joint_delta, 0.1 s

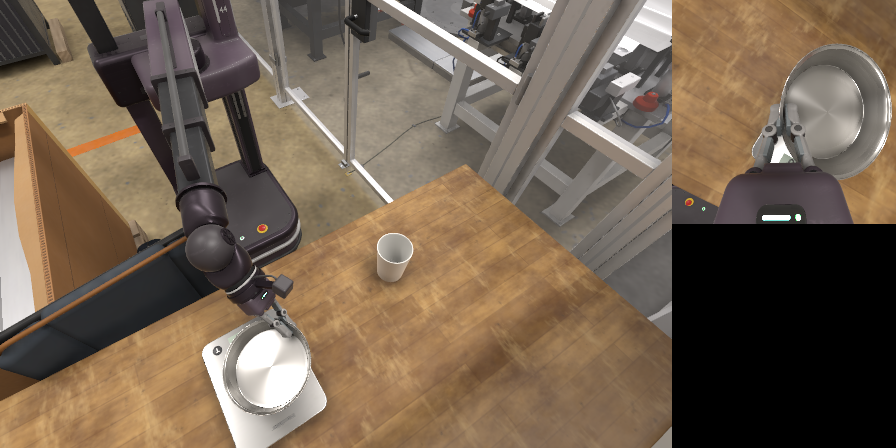R joints 11 144 144 27 -56 123, 927 -94 954, 62 26 -74, 55 -82 18, 3. Torso joints 598. Camera 1153 -123 1559, -50 30 -81, 52 85 -1

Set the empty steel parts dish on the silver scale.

R499500500449517479497
